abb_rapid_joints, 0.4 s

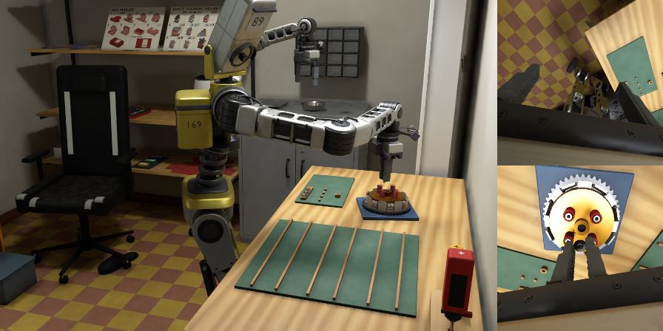R joints 80 32 -78 79 -99 95 -141, 522 -172 115, 0 1 -100, 12 -99 -1, 17. L joints 149 60 -124 99 -61 105 -125, 378 331 351, 0 0 -100, 35 -94 0, 110. Torso joints 468. Base. Camera -76 -1640 640, 11 95 -30, 99 -12 -1
T_ROB_R: MoveAbsJ [80.1,32.5,-77.6,79.4,-99.0,95.1,-141.0], vmax, fine, tool0;
T_ROB_R: g_MoveTo 17.0;
T_ROB_L: MoveAbsJ [149.2,60.5,-123.6,99.5,-60.7,105.4,-124.9], vmax, fine, tool0;
T_ROB_L: g_MoveTo 110.0;
Set_torso [467.7];
Set_base [0.0,0.0,0.0];

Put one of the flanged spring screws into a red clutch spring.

T_ROB_R: MoveAbsJ [80.6,31.7,-77.8,71.1,-99.7,94.1,-145.5], vmax, fine, tool0;
T_ROB_R: g_MoveTo 7.5;
